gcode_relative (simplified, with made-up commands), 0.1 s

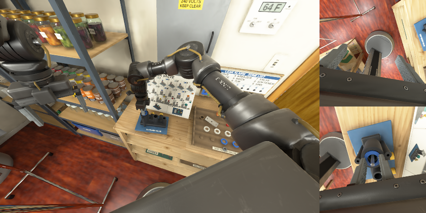R 579 -82 981, 0 0 -100, 88 -48 0, 28. L 435 196 1245, -10 10 -99, 25 -96 -13, 110. Head -20 48. Camera 124 -27 1523, 63 -23 -74, -34 -94 0

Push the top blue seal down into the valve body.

T1 G91 G1 X0.0 Y0.0 Z0.0 A0.0 B0.0 C0.0 S21.8
